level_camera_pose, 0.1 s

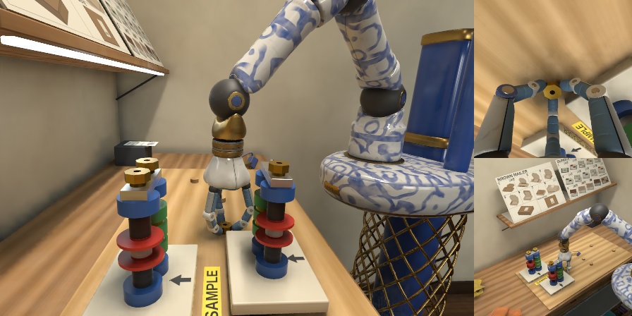R -14 274 522, 0 100 1, 41 1 -91, 26, tips 0 -22 145, 18 10 145, -18 10 145. Base. Camera 300, 1 25 97, 100 -4 0
R496569380500600501541501409026t500500500i500500500m500500500 B500500500

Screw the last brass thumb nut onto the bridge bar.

R496568380499600501541501409010t500506498i492495497m508495496
